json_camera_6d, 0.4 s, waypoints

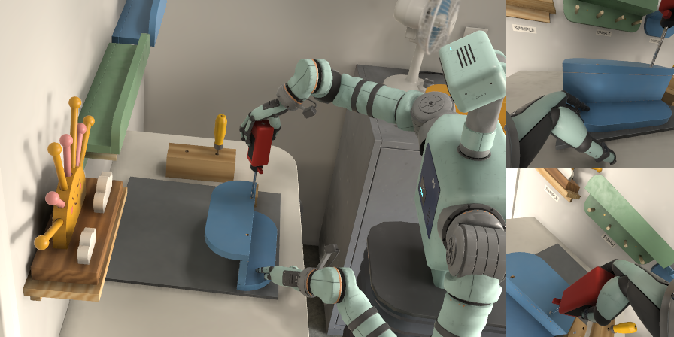R 16 -61 1643, -12 85 51, -99 -12 -3, 33, tips -1 17 102, 19 60 105, 6 66 106. L 56 243 1658, -17 7 98, 99 6 16, 52, tips 13 5 105, 13 -83 106, 5 -37 63. Base. Camera 1174, 11 -81 -57
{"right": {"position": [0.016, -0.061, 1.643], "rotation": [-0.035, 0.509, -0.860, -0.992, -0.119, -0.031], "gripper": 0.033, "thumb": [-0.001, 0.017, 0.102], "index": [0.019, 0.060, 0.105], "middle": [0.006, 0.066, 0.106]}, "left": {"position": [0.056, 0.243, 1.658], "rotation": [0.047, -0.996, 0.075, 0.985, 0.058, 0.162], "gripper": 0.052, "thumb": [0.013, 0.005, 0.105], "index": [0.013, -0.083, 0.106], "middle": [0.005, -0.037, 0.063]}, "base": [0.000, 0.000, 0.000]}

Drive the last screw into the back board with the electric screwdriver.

{"right": {"position": [0.016, -0.078, 1.639], "rotation": [-0.059, 0.537, -0.842, -0.994, -0.114, -0.003], "gripper": 0.020, "thumb": [0.014, 0.052, 0.091], "index": [0.017, 0.036, 0.097], "middle": [0.004, 0.049, 0.101]}, "left": {"position": [0.055, 0.248, 1.664], "rotation": [0.011, -0.997, 0.080, 0.989, 0.023, 0.149], "gripper": 0.037, "thumb": [0.013, 0.004, 0.105], "index": [0.007, -0.068, 0.107], "middle": [0.005, -0.036, 0.062]}, "base": [0.001, 0.000, 0.000]}
